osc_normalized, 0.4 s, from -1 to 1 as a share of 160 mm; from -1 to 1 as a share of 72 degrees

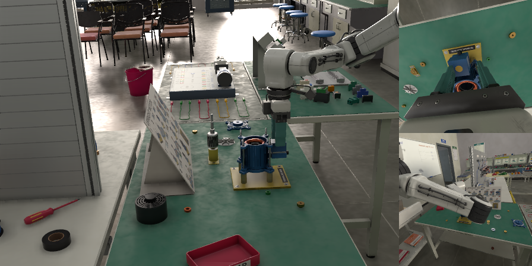R 685 -121 869, 1 3 -100, 1 100 3, 53. Base. Camera 916 1110 1369, 0 -93 -36, -100 2 -5

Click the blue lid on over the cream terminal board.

[-0.006, -0.053, -0.122, -0.003, -0.002, 0.000, 0.14, 0.000, 0.000, 0.000]
